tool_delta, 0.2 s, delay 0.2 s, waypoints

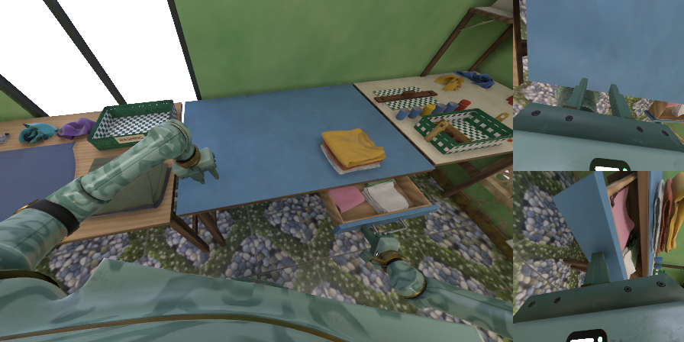R 405 647 191, 0 54 84, 1 -84 54, 0. L -160 483 317, 18 98 12, 94 -21 25, 40. Base. Head 9 54. Camera 1371, 0 81 58, 100 0 0

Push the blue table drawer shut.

R511527542500500500500 L501500501 E501500
